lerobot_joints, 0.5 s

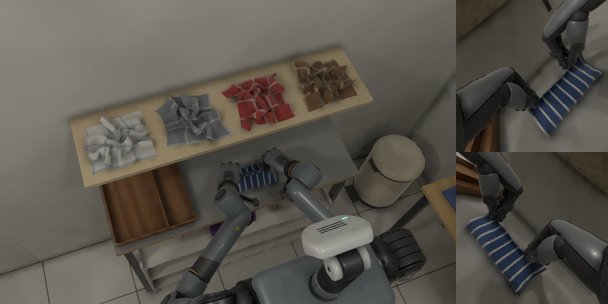R joints -3 14 -24 112 4 -49 10, 553 -118 67, 28 11 -95, 90 33 30, 0, tips 15 39 125, 24 50 125, 6 51 126, -13 48 121. L joints 14 24 -49 104 -9 -50 46, 554 7 67, 28 -11 -95, -89 34 -30, 0, tips 16 -41 125, 24 -53 126, 6 -50 126, -13 -48 121. Torso joints 645. Base. Camera -73 291 1501, 44 -19 -88, -34 -94 3
{"right_j1.pos": -3.2, "right_j2.pos": 14.4, "right_j3.pos": -24.3, "right_j4.pos": 112.1, "right_j5.pos": 4.3, "right_j6.pos": -48.8, "right_j7.pos": 9.6, "right_grip.pos": 0, "right_thumb_x.pos": 15.3, "right_thumb_y.pos": 39.5, "right_thumb_z.pos": 124.7, "right_index_x.pos": 23.7, "right_index_y.pos": 50.2, "right_index_z.pos": 124.8, "right_middle_x.pos": 5.6, "right_middle_y.pos": 51.2, "right_middle_z.pos": 125.9, "right_ring_x.pos": -12.6, "right_ring_y.pos": 47.6, "right_ring_z.pos": 121.0, "left_j1.pos": 14.1, "left_j2.pos": 24.4, "left_j3.pos": -48.8, "left_j4.pos": 104.3, "left_j5.pos": -8.8, "left_j6.pos": -50.4, "left_j7.pos": 45.5, "left_grip.pos": 0, "left_thumb_x.pos": 16.2, "left_thumb_y.pos": -41.2, "left_thumb_z.pos": 125.0, "left_index_x.pos": 24.0, "left_index_y.pos": -52.9, "left_index_z.pos": 125.6, "left_middle_x.pos": 5.6, "left_middle_y.pos": -50.5, "left_middle_z.pos": 126.4, "left_ring_x.pos": -12.6, "left_ring_y.pos": -47.8, "left_ring_z.pos": 121.0, "t1.pos": 645.4, "forward.pos": 0.0, "left.pos": 0.0, "turn_left.pos": 0.0}

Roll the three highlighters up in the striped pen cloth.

{"right_j1.pos": 3.1, "right_j2.pos": 14.2, "right_j3.pos": -23.4, "right_j4.pos": 106.6, "right_j5.pos": 7.1, "right_j6.pos": -51.3, "right_j7.pos": 9.6, "right_grip.pos": 0, "right_thumb_x.pos": 19.9, "right_thumb_y.pos": 64.5, "right_thumb_z.pos": 115.3, "right_index_x.pos": 22.9, "right_index_y.pos": 36.9, "right_index_z.pos": 119.4, "right_middle_x.pos": 5.6, "right_middle_y.pos": 42.4, "right_middle_z.pos": 121.3, "right_ring_x.pos": -13.1, "right_ring_y.pos": 47.5, "right_ring_z.pos": 121.0, "left_j1.pos": 19.4, "left_j2.pos": 23.3, "left_j3.pos": -47.9, "left_j4.pos": 99.3, "left_j5.pos": -2.3, "left_j6.pos": -51.2, "left_j7.pos": 43.2, "left_grip.pos": 0, "left_thumb_x.pos": 18.1, "left_thumb_y.pos": -55.3, "left_thumb_z.pos": 120.7, "left_index_x.pos": 22.9, "left_index_y.pos": -44.7, "left_index_z.pos": 122.6, "left_middle_x.pos": 5.6, "left_middle_y.pos": -44.3, "left_middle_z.pos": 123.1, "left_ring_x.pos": -13.1, "left_ring_y.pos": -47.7, "left_ring_z.pos": 121.0, "t1.pos": 645.4, "forward.pos": 0.1, "left.pos": 0.0, "turn_left.pos": 0.0}
